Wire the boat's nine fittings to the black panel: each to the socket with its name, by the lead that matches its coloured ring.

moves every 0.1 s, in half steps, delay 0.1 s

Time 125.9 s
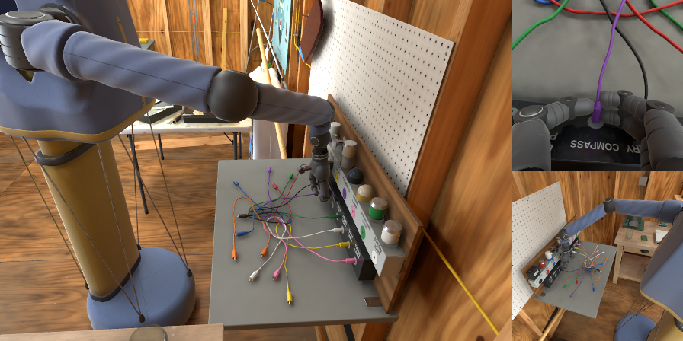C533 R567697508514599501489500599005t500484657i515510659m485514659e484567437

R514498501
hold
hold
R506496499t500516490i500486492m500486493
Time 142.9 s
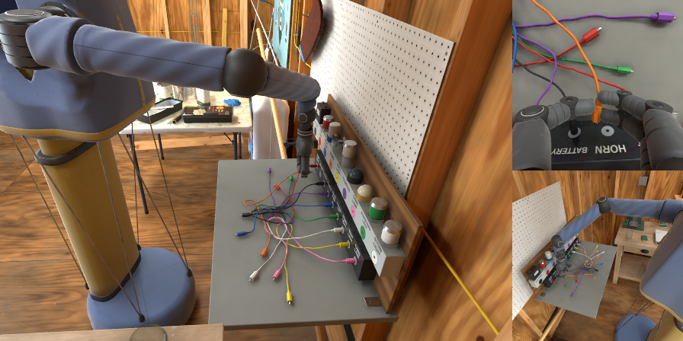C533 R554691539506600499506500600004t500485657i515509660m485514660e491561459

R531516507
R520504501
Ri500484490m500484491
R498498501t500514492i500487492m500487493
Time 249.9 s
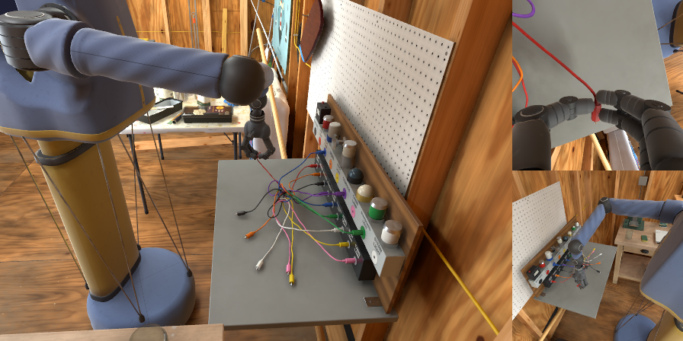C533 R507680558502600504411500546003t500484659i515507660m485513660e490562454

R592420530500564500500e509456539
R600428505502576500500e510424529
R608444488500584498500
R614472479500584498500
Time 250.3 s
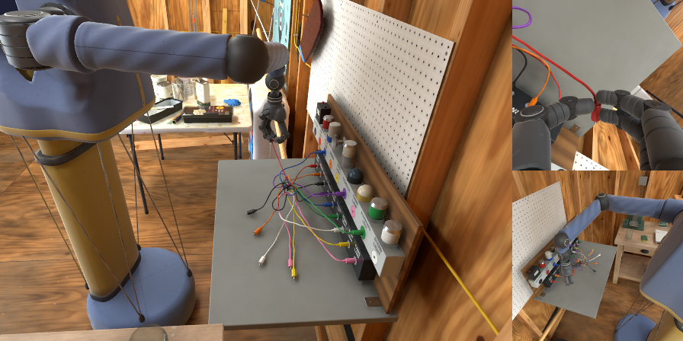C533 R526665565503600503441499580003t500484659i515507660m485512660e492550463

R610506479500578498500
R594520485500558498500
R574520493499536498500
R556514497499518498500e505450548
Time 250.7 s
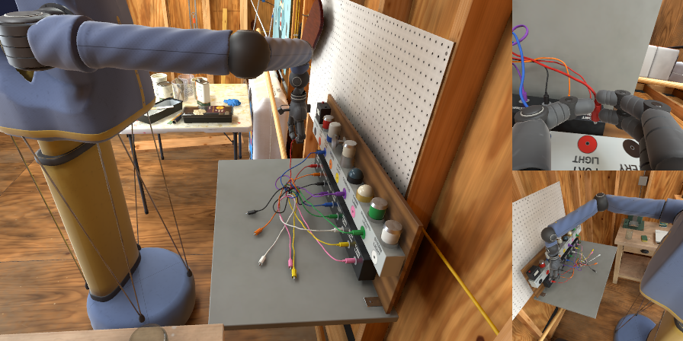C533 R549663561505600501491499600003t500484659i515507660m485512660e493553469

R541508501
R525498500
hold
R502498499t500518489i500486491m500485492
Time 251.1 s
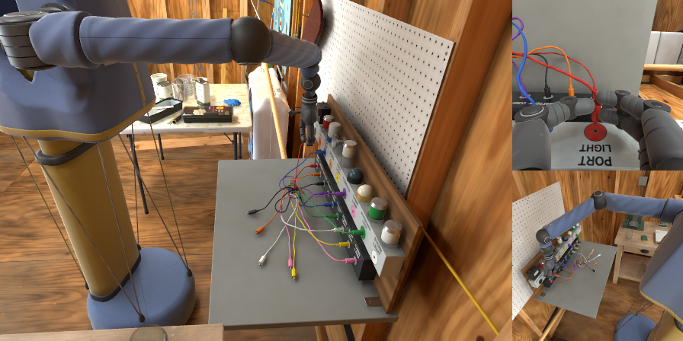C533 R559666560506600500499500600003t500484659i515507660m485512660e493546477

Rt500515491i500488493m500487493
hold
hold
R503496503500496502500
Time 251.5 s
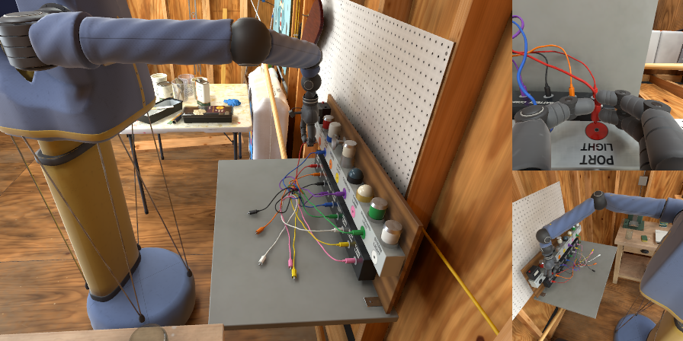C533 R560666560506600500499500600003t500484659i515507660m485512660e493546477

R510494502499494504500
R516494504499494504500t500517490i500487492
R516494504499494504500t500518489i500485491m500485492
R516496502t500520487i500484490m500483490
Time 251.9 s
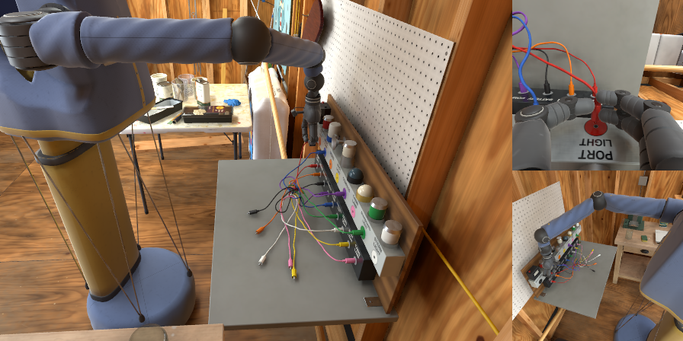C533 R562665560504600500495500600003t500484659i515507660m485512660e493546479

R516496502t500521486i500483489
R520498501
R522498501
hold
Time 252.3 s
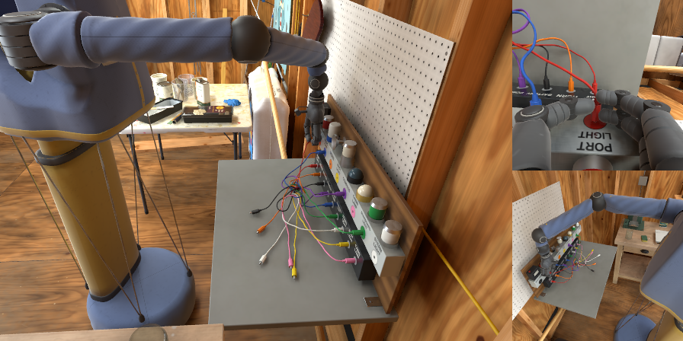C533 R565665560503600500494500600003t500484659i515507661m485512660e493546483

hold
R514500501
hold
hold
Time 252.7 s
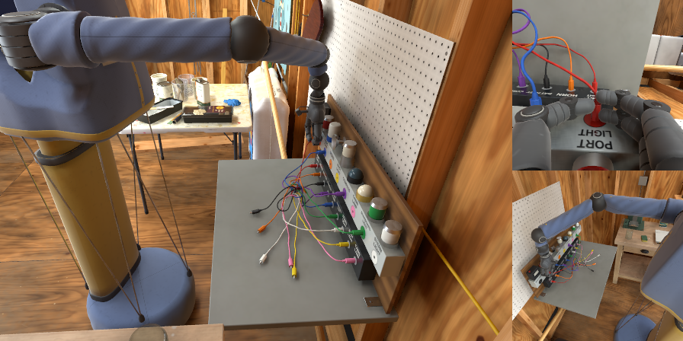C533 R565665560503600500494500600003t500484659i515507661m485512660e493547484

R508500500t500520487i500484490
R502500500t500513492i500492494m500491494
Rt500501498i500505498m500501498
Rt500495500i500513499m500507499
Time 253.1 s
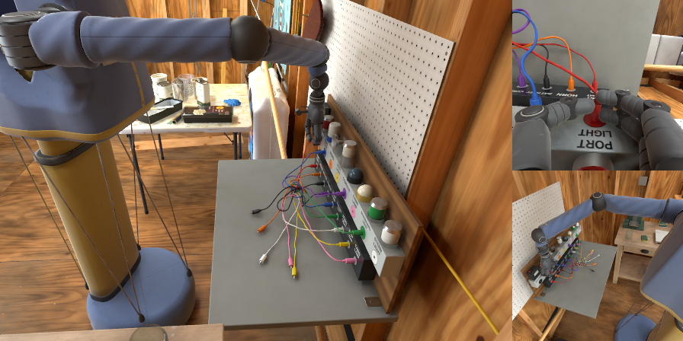C533 R565665560503600500494500600003t500484659i515507661m485512660e494547483

R502498500t500494501i500514500m500508500
Rt500493501m500508501
Rt500496500i500504501m500507501
R496492501t500499500
